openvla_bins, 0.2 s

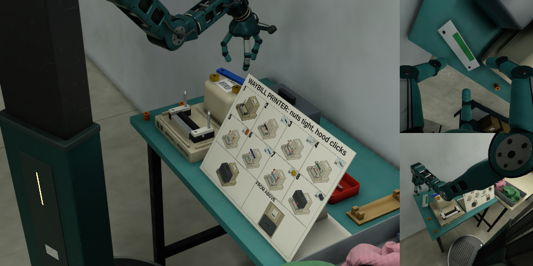R 138 -237 1893, -1 84 54, -78 33 -52, 76, tips 0 -46 152, 40 23 153, -40 23 153. Base. Camera 994, 0 -83 -55

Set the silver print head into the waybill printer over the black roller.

133 142 154 129 122 124 131 128 128 128 128 128 128 128 128 128 128 128 128
